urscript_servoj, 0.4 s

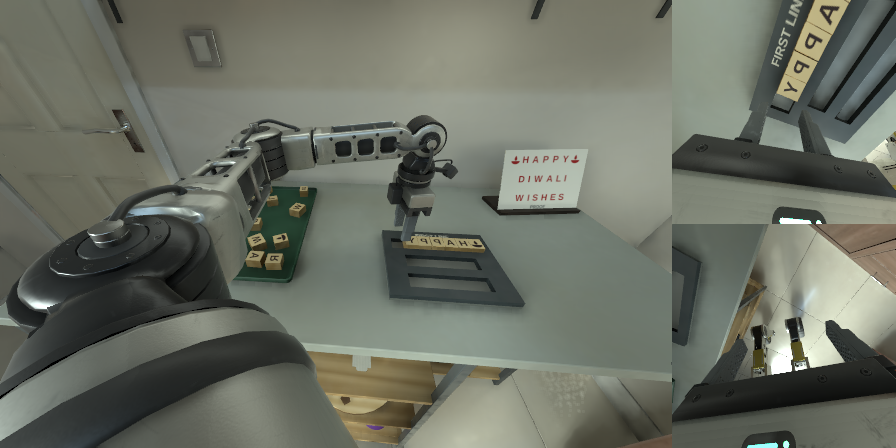R joints 103 36 -80 108 -74 103 -105, 387 -116 184, 0 0 -100, 0 -100 0, 110. L joints 86 56 -82 95 -92 95 6, 469 296 67, 0 1 -100, -54 -84 0, 44. Torso joints 346. Base. Head 52 37. Camera 94 68 393, 49 63 -61, 79 -62 0
servoj([1.8017, 0.6238, -1.3950, 1.8819, -1.2898, 1.8033, -1.8308]) # right
rq_move(0) # right
servoj([1.5016, 0.9784, -1.4245, 1.6549, -1.6054, 1.6659, 0.0971]) # left
rq_move(153) # left
set_torso([0.346])
set_base([0.000, 0.000, 0.0000])
set_head([0.9067, 0.6506])

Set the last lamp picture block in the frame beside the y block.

servoj([1.4557, 1.3415, -1.3829, 1.9292, -1.5700, 1.6518, 0.6898]) # left
set_base([0.000, 0.000, -0.0004])
